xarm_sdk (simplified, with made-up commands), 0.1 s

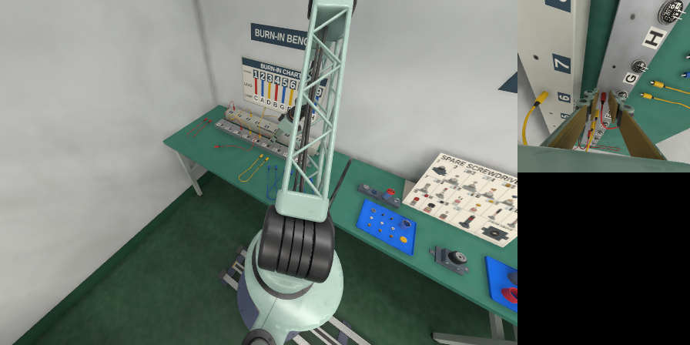R 469 -674 866, 48 4 -88, -13 99 -3, 26. Base. Camera 23 147 1648, 36 -52 -78, -82 -57 0
arm.set_servo_cartesian([468.5, -673.9, 865.7, -178.2, 28.7, -171.4])
arm.set_gripper_position(124)
base.move(0.0, 0.0, 0.0)

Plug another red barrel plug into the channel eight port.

arm.set_servo_cartesian([468.5, -673.9, 867.7, -178.3, 28.7, -171.4])
